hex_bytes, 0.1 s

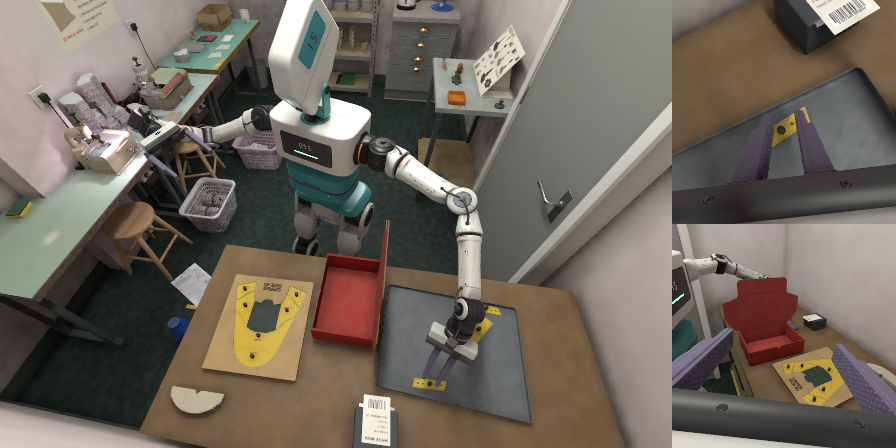R -477 650 770, 78 23 -58, -61 10 -79, 128. L 269 1004 203, -28 85 -46, -86 0 52, 29. Base. Camera 1078, -1 79 62, 100 2 0

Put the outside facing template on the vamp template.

8008008008008008000007BA7F183681B7E77ECC6F800800800
